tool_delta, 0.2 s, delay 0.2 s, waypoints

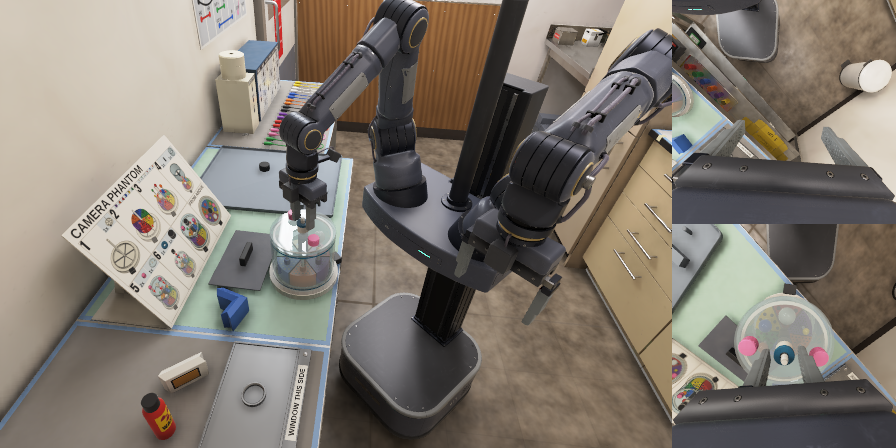R -56 575 713, 0 100 0, 71 0 -71, 39. L 262 451 398, 0 100 0, 64 0 -77, 110. Base. Camera 758, 2 63 77, 100 -4 0

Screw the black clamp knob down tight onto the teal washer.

R500500460500500501516 L500499500500500500500 B500500500
